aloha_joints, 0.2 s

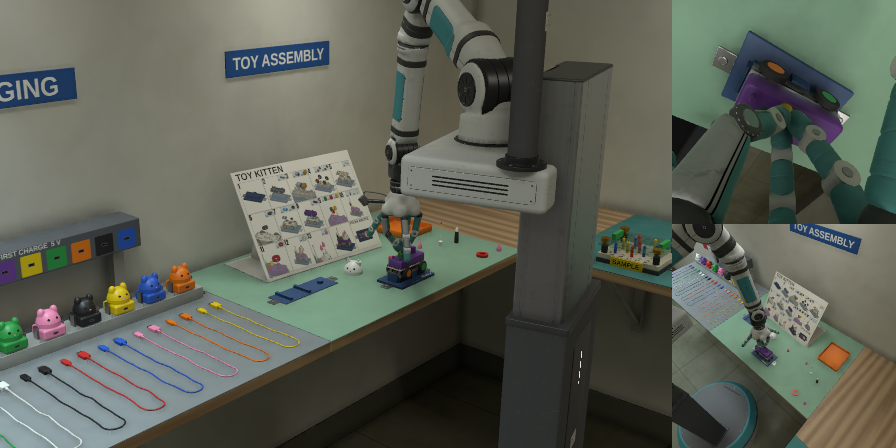R joints 41 54 117 1 9 86, 371 -268 90, 0 0 -100, -61 -79 0, 0, tips 0 -5 146, 106 -34 135, 6 5 149, -7 6 149, -103 -33 138. Torso joints 871. Base. Camera -468 1634 811, 45 -84 -30, -88 -48 0
[0.712, 0.941, 2.042, 0.009, 0.157, 1.507, 0.00, 0.000, -0.005, 0.146, 0.106, -0.034, 0.135, 0.006, 0.005, 0.149, -0.007, 0.006, 0.149, -0.103, -0.033, 0.138, 0.871, 0.000, 0.000, 0.000]

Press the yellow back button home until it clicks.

[0.710, 0.943, 2.045, 0.013, 0.152, 1.505, 0.00, 0.000, -0.002, 0.145, 0.101, -0.033, 0.139, 0.001, 0.002, 0.146, -0.001, 0.002, 0.146, -0.104, -0.034, 0.136, 0.870, 0.000, 0.000, 0.000]
